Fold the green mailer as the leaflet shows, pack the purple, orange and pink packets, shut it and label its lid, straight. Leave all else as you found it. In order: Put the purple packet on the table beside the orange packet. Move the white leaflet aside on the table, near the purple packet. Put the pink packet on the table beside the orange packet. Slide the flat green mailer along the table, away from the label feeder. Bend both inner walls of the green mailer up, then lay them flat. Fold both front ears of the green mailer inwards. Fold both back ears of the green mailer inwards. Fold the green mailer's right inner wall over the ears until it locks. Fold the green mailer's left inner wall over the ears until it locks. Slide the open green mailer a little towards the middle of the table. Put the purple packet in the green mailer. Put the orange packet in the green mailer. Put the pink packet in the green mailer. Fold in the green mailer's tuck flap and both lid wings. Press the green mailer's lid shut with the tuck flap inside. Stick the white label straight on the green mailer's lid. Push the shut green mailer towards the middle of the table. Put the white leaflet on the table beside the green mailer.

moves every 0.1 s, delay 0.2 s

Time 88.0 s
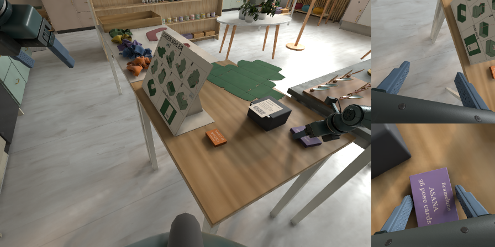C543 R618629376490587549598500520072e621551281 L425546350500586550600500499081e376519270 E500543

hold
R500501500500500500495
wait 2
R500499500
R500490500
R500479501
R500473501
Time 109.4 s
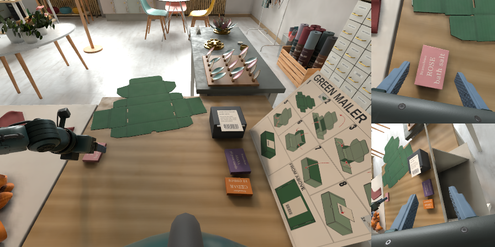C543 R604558324458571557587550501055e633525218 L420625351503587550600500495081e375543272 E500543

hold
hold
L500499500501501500468
hold
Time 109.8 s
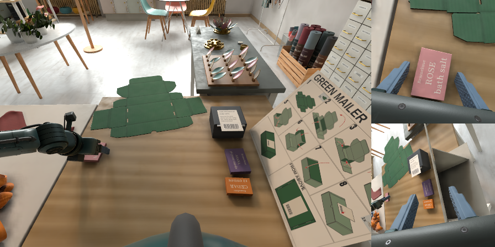C543 R604558324458571557587550501055e633525218 L421630353503587550600500495081e378545276 E500543

L500500500500500500500
hold
hold
hold
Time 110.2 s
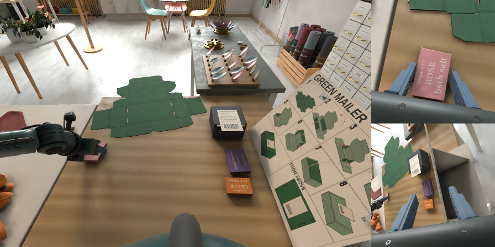C543 R604558324458571557587550501055e633525218 L421630353503586550600500495056e378545276 E500543

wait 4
L500498500
L500489500
L500479500
L500475499
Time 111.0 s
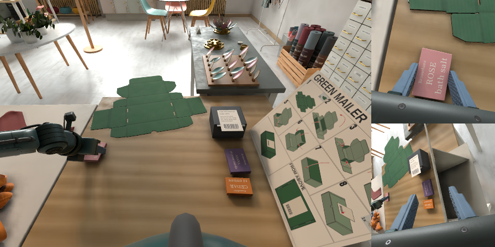C543 R604558324458571557587550501055e633525218 L421630353503586550600500495054e378545276 E500543

L500476500
L500485500
hold
hold
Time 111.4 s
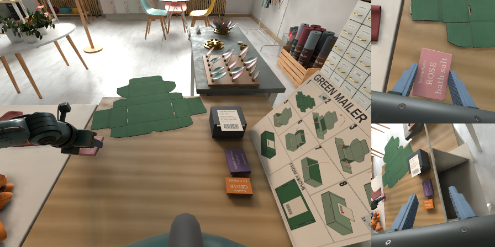C543 R604558324458571557587550501055e633525218 L421620353503586550600500495054e376541273 E500543

hold
L525501488500507500500
L549502476500514500500e505499509
L558502471500516501500
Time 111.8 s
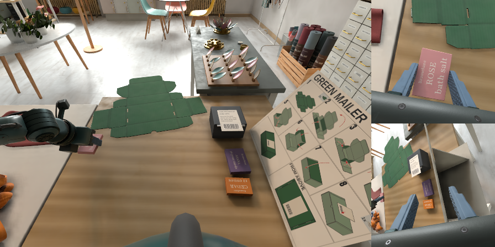C543 R604558324458571557587550501055e633525218 L422619353503586550600500494054e376541273 E500543

L558502471500516500500
L558502471499516500500
L557502472499516500500
L557502472500516500500e521505526
